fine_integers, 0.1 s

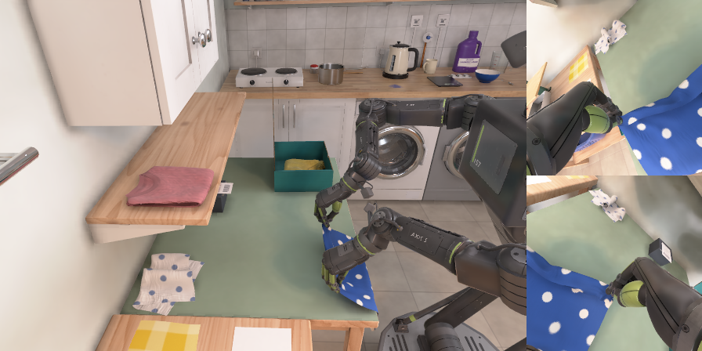R 508 -40 921, 0 1 -100, 100 2 0, 0, tips 12 51 121, 21 46 124, 1 53 127, -12 47 122, -28 49 109. L 510 195 918, -1 1 -100, -100 -1 1, 0, tips 15 -40 125, 21 -51 126, 5 -48 126, -12 -47 122, -27 -49 109. Base. Camera 648 851 1625, 6 -86 -51, -100 -5 -3
50784,-3970,92125,-21912,-22460,-118,0,1225,5104,12128,2116,4618,12425,68,5259,12700,-1248,4716,12167,-2765,4908,10929,50989,19467,91809,-22267,22120,183,0,1549,-3965,12514,2085,-5119,12590,541,-4827,12560,-1231,-4706,12185,-2746,-4875,10920,0,0,0

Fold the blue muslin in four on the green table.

52315,-4006,92510,-21912,-22476,-143,0,1938,7946,10397,1831,2651,11372,521,3788,11909,-1248,4801,12170,-2755,4945,10923,52514,19426,92177,-22379,22042,186,0,2066,-8064,10234,1888,-2714,11489,493,-3695,11924,-1231,-4730,12183,-2750,-4948,10917,-11,3,0
